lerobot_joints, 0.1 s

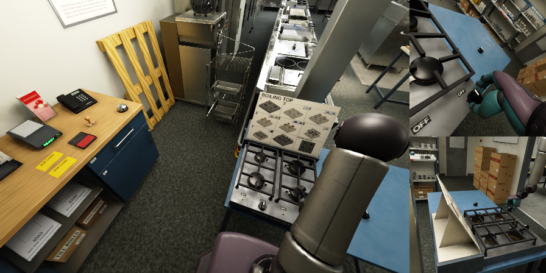R joints 10 48 -14 133 36 -30 13, 357 -203 101, 0 0 -100, 40 -92 0, 29, tips 15 25 124, 23 69 125, 6 69 125, -10 43 56, -22 42 51. Torso joints 823. Base. Camera 16 181 886, 62 23 -75, 35 -94 0
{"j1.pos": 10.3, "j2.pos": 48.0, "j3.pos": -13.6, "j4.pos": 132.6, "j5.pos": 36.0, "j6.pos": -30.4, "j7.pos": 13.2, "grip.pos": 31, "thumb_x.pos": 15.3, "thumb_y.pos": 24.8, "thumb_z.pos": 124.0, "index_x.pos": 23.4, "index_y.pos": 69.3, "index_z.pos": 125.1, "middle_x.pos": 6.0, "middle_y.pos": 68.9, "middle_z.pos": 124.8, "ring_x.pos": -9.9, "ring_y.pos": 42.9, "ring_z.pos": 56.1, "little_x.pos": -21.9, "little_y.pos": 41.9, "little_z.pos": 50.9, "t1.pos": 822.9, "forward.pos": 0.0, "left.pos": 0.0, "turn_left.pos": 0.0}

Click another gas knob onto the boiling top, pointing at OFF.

{"j1.pos": 9.9, "j2.pos": 48.3, "j3.pos": -13.5, "j4.pos": 132.3, "j5.pos": 36.5, "j6.pos": -30.3, "j7.pos": 13.2, "grip.pos": 15, "thumb_x.pos": 17.5, "thumb_y.pos": 47.0, "thumb_z.pos": 117.2, "index_x.pos": 21.8, "index_y.pos": 56.6, "index_z.pos": 121.9, "middle_x.pos": 5.9, "middle_y.pos": 58.2, "middle_z.pos": 121.0, "ring_x.pos": -10.1, "ring_y.pos": 42.3, "ring_z.pos": 55.9, "little_x.pos": -21.4, "little_y.pos": 41.5, "little_z.pos": 51.2, "t1.pos": 822.9, "forward.pos": 0.0, "left.pos": 0.1, "turn_left.pos": 0.0}
